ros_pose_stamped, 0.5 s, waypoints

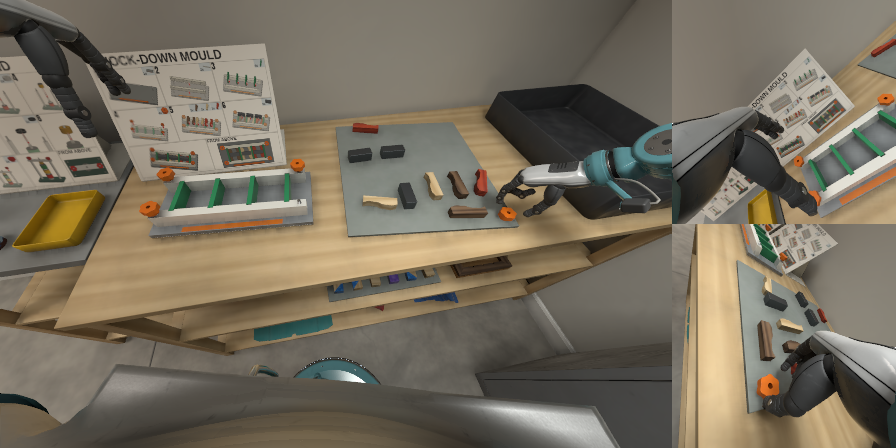R 534 -397 875, 0 0 -100, 57 82 0, 29, tips 15 16 125, 15 77 126, 6 43 74. L 466 365 1121, 0 0 -100, -97 -25 0, 96, tips 15 12 123, 21 -106 124, 4 -106 125. Base. Camera 164 5 1291, 57 4 -82, 7 -100 0
right_pose: {position: {x: 0.5338, y: -0.3969, z: 0.8752}, orientation: {x: -0.296, y: -0.955, z: 0.001, w: 0.002}}
right_gripper: {position: 0.0292}
right_thumb: {thumb_x: 0.0152, thumb_y: 0.0160, thumb_z: 0.1245}
right_index: {index_x: 0.0147, index_y: 0.0773, index_z: 0.1256}
right_middle: {middle_x: 0.0065, middle_y: 0.0432, middle_z: 0.0739}
left_pose: {position: {x: 0.4659, y: 0.3650, z: 1.1214}, orientation: {x: 0.791, y: -0.612, z: 0.001, w: 0.000}}
left_gripper: {position: 0.0960}
left_thumb: {thumb_x: 0.0152, thumb_y: 0.0120, thumb_z: 0.1231}
left_index: {index_x: 0.0212, index_y: -0.1057, index_z: 0.1242}
left_middle: {middle_x: 0.0041, middle_y: -0.1062, middle_z: 0.1253}
base: {forward: 0.0000, left: 0.0000, turn_left: 0.000}

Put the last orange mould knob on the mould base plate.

right_pose: {position: {x: 0.5342, y: -0.3974, z: 0.8491}, orientation: {x: -0.300, y: -0.954, z: 0.000, w: -0.003}}
right_gripper: {position: 0.0293}
right_thumb: {thumb_x: 0.0153, thumb_y: 0.0154, thumb_z: 0.1245}
right_index: {index_x: 0.0147, index_y: 0.0772, index_z: 0.1257}
right_middle: {middle_x: 0.0065, middle_y: 0.0434, middle_z: 0.0731}
